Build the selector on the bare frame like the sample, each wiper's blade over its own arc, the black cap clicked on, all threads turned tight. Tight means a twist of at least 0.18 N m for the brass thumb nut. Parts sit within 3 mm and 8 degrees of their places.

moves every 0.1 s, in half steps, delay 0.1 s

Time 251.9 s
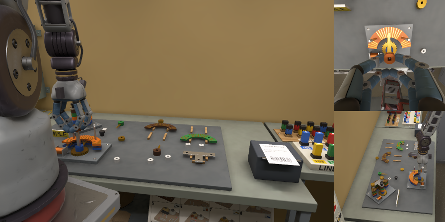C518 R429563418500600500599500484020t519483647i518519647m482506642r482494643e435416376

R500510500
R500510500
R500510500
hold
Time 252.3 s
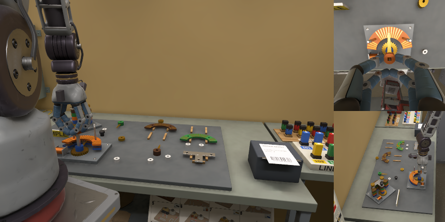C518 R429566418500600500599500484020t519483647i518519647m482506642r482494643e435418379

R500502500
hold
hold
R500516500
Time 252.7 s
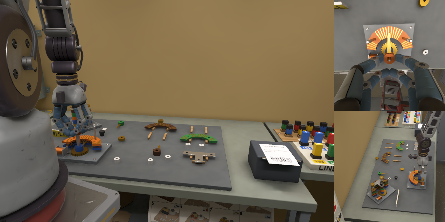C518 R429566418500600500599500484020t519483647i518519647m482506642r482494643e435418379

R500532500
R500540500
R500536500
R500530500
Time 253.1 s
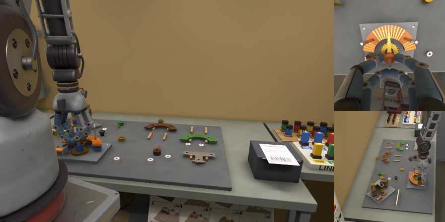C518 R429573418500600500599500484020t519483647i518519647m482506642r482494643e434422383

R500520500t500509496i500486495m500496498r500504498
R500510500t500503499i500495499m500499500r500501500
Rt500499500i500501500m500501500r500499500
hold
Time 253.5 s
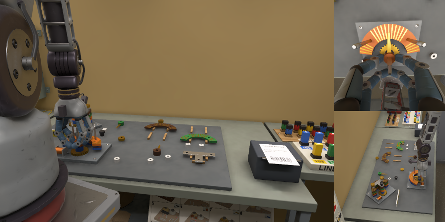C518 R429576418500600500599500484022t519482647i518520647m482507643r482493643e433425387

Ri500501500m500501500r500499500
Rt500499500m500501500r500499500
Rt500497500i500502500m500503500r500497500
Rt500494499i500506499m500510501r500490501
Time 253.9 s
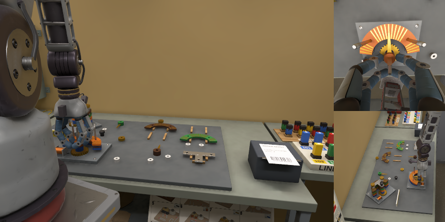C518 R429576418500600500599500484026t519480647i518522647m482509643r482491643e433425387

Rt500496500i500504500m500512503r500488503
Rt500499500i500502500m500511503r500489503
Ri500499500m500507502r500493502
Ri500498500m500504501
